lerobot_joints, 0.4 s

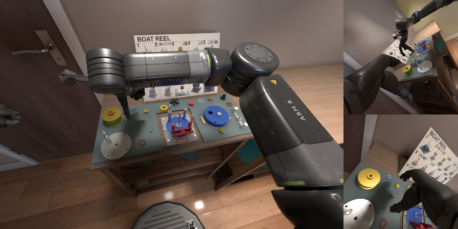R joints 110 9 -89 98 64 -98 99, 507 45 127, 1 0 -100, 98 -21 1, 90, tips 15 -6 124, 24 99 125, 6 99 126, -10 40 66, -22 39 59. L joints 88 100 -71 109 154 -62 -68, 389 345 186, 21 -45 -87, -37 78 -50, 96, tips 15 12 123, 21 -106 124, 4 -106 125, -13 -107 122, -28 -104 102. Torso joints 180. Base. Head -13 40. Camera 158 -16 458, 63 -17 -76, -22 -97 4
{"right_j1.pos": 110.0, "right_j2.pos": 8.7, "right_j3.pos": -88.6, "right_j4.pos": 98.4, "right_j5.pos": 63.6, "right_j6.pos": -98.1, "right_j7.pos": 99.0, "right_grip.pos": 94, "right_thumb_x.pos": 14.9, "right_thumb_y.pos": -5.7, "right_thumb_z.pos": 124.2, "right_index_x.pos": 23.6, "right_index_y.pos": 99.3, "right_index_z.pos": 125.4, "right_middle_x.pos": 6.4, "right_middle_y.pos": 99.2, "right_middle_z.pos": 125.5, "right_ring_x.pos": -9.9, "right_ring_y.pos": 40.1, "right_ring_z.pos": 65.9, "right_little_x.pos": -21.7, "right_little_y.pos": 38.9, "right_little_z.pos": 59.2, "left_j1.pos": 88.4, "left_j2.pos": 99.8, "left_j3.pos": -70.8, "left_j4.pos": 108.7, "left_j5.pos": 153.6, "left_j6.pos": -62.0, "left_j7.pos": -67.9, "left_grip.pos": 100, "left_thumb_x.pos": 15.1, "left_thumb_y.pos": 12.0, "left_thumb_z.pos": 123.1, "left_index_x.pos": 21.1, "left_index_y.pos": -105.7, "left_index_z.pos": 124.2, "left_middle_x.pos": 4.0, "left_middle_y.pos": -106.2, "left_middle_z.pos": 125.3, "left_ring_x.pos": -12.5, "left_ring_y.pos": -106.9, "left_ring_z.pos": 121.6, "left_little_x.pos": -28.1, "left_little_y.pos": -104.4, "left_little_z.pos": 102.2, "t1.pos": 180.5, "forward.pos": 0.0, "left.pos": 0.0, "turn_left.pos": 0.0, "pan.pos": -13.0, "tilt.pos": 40.0}

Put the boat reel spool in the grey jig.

{"right_j1.pos": 107.0, "right_j2.pos": -7.2, "right_j3.pos": -91.3, "right_j4.pos": 75.3, "right_j5.pos": 60.7, "right_j6.pos": -91.9, "right_j7.pos": 93.7, "right_grip.pos": 93, "right_thumb_x.pos": 14.9, "right_thumb_y.pos": -5.6, "right_thumb_z.pos": 124.2, "right_index_x.pos": 23.5, "right_index_y.pos": 98.5, "right_index_z.pos": 125.3, "right_middle_x.pos": 6.3, "right_middle_y.pos": 99.4, "right_middle_z.pos": 125.5, "right_ring_x.pos": -9.9, "right_ring_y.pos": 40.3, "right_ring_z.pos": 65.3, "right_little_x.pos": -21.1, "right_little_y.pos": 39.2, "right_little_z.pos": 58.9, "left_j1.pos": 88.3, "left_j2.pos": 99.8, "left_j3.pos": -70.9, "left_j4.pos": 108.8, "left_j5.pos": 153.6, "left_j6.pos": -61.8, "left_j7.pos": -67.9, "left_grip.pos": 100, "left_thumb_x.pos": 15.1, "left_thumb_y.pos": 12.0, "left_thumb_z.pos": 123.1, "left_index_x.pos": 21.1, "left_index_y.pos": -105.7, "left_index_z.pos": 124.2, "left_middle_x.pos": 4.0, "left_middle_y.pos": -106.2, "left_middle_z.pos": 125.3, "left_ring_x.pos": -12.5, "left_ring_y.pos": -106.9, "left_ring_z.pos": 121.6, "left_little_x.pos": -28.1, "left_little_y.pos": -104.4, "left_little_z.pos": 102.2, "t1.pos": 181.2, "forward.pos": 0.0, "left.pos": 0.0, "turn_left.pos": 0.0, "pan.pos": -13.2, "tilt.pos": 39.9}
